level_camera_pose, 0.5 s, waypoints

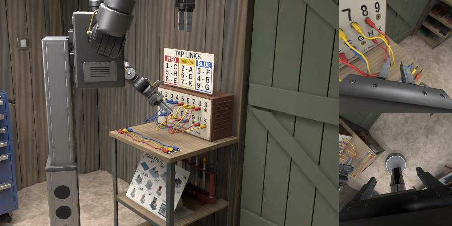R 60 66 1544, 0 100 0, 21 0 -98, 110. L 7 527 2022, 75 64 -17, -23 1 -97, 26. Base. Camera 1510, 0 26 97, 100 -2 0
R515516636500600500521500402110 L502632756575564483477501403026 B500500500

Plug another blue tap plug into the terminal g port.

L505667734550564442424500435026
